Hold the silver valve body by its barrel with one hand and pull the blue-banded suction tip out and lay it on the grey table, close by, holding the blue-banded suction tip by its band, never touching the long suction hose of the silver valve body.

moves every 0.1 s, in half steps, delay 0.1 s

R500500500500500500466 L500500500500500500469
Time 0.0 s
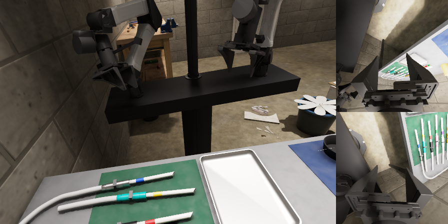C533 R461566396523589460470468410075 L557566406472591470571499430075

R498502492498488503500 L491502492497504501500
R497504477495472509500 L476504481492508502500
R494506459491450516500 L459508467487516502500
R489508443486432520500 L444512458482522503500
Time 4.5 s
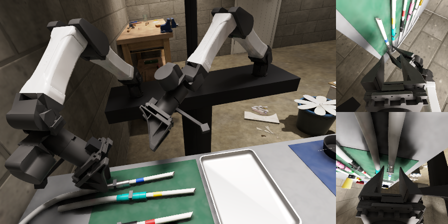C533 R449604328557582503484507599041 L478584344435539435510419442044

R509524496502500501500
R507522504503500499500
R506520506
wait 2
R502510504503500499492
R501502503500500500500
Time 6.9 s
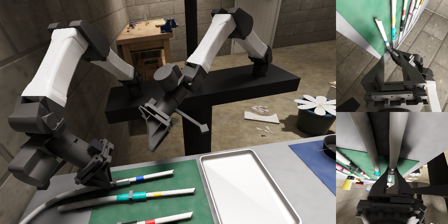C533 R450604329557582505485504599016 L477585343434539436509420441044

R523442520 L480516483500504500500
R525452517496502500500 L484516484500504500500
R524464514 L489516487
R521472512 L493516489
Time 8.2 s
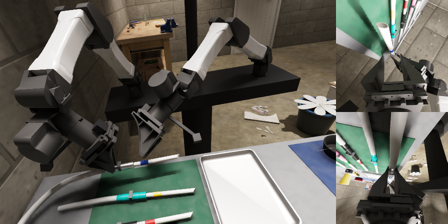C533 R455595333556582504485506599016 L471587339430536438510419442044

L500526479502502501500
L504526486503502499500
L503518490
L502514492
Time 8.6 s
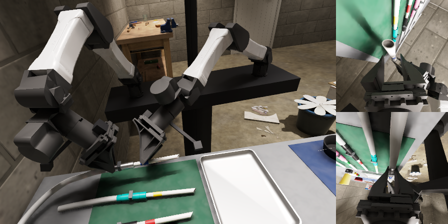C533 R455595333556582504485506599016 L471591336429536439510420441044

L501512494501500498500
hold
hold
L502506497501500498492
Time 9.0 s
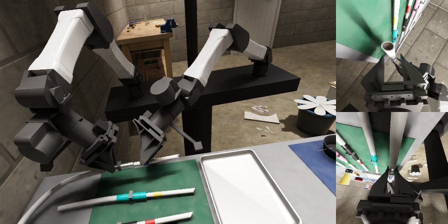C533 R455595333556582504485506599016 L471590336429535439510419442044

L502498497500500500500
L505498496
L504498498500500500492
hold
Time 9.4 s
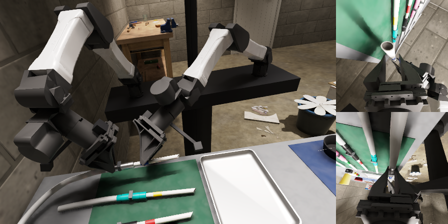C533 R455595333556582504485506599016 L471590336429535439510419442036

L504500498500500500492
hold
L504498498500500500492
hold
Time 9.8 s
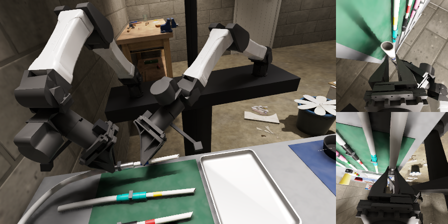C533 R455595333556582504485506599016 L471590336429535439510419442020

L503500499501500498495
hold
hold
R506486501498500499500 L525500496504496493500
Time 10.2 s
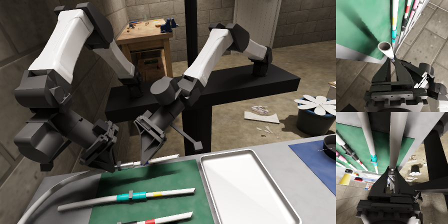C533 R455595333556583504485505599016 L471589336429535438511419442010

R503488506500500500500 L545500494505490487496
R500490507 L563506491507486481500
R496494502500500504500 L576510484507482476500
R488496497 L588512480508478475500
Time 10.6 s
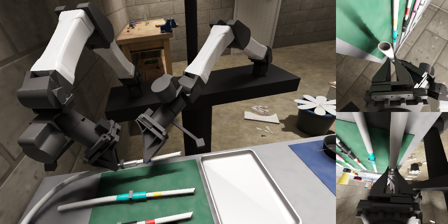C533 R457595335558581507484503599016 L475589337432539438508420440010

R478498494 L600514475507474472500
R468502491496504511500 L610516470508472470500
R459506490 L621522467510470467500
R449510489495504520500 L632524464510466464500
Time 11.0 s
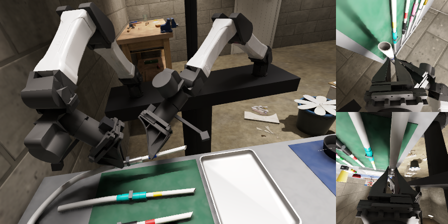C533 R460595336561579508484502599016 L478587338435544438505421439010

R440514488 L643524461509462461500
R430516485494504526500 L654526458510460459500
R421518481 L662526456511458458500
L659528454
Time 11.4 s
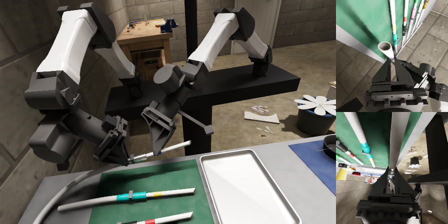C533 R463594337565576510484501599016 L482586339438549439501422437010

L652532450506456462500
R417522475 L641532448
hold
hold
